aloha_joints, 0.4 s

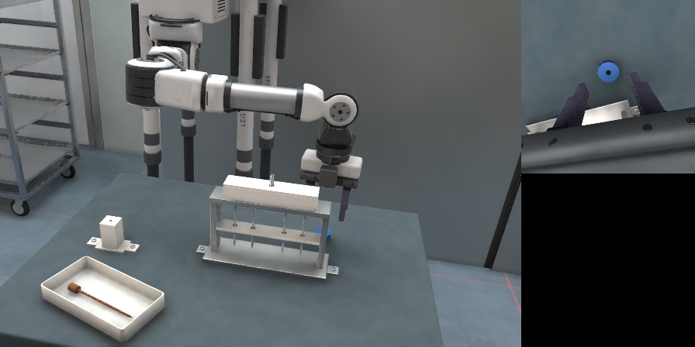R joints -12 96 -91 90 -84 89 -79, 545 471 66, 0 0 -100, -1 100 0, 56. Torso joints 577. Base. Camera 1385 561 562, -86 -24 -45, -29 96 5
[-0.214, 1.675, -1.594, 1.562, -1.469, 1.547, -1.382, 0.51, 0.577, 0.000, 0.000, 0.000]

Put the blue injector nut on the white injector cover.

[-0.215, 1.652, -1.613, 1.567, -1.492, 1.526, -1.472, 0.51, 0.577, 0.000, 0.000, 0.000]
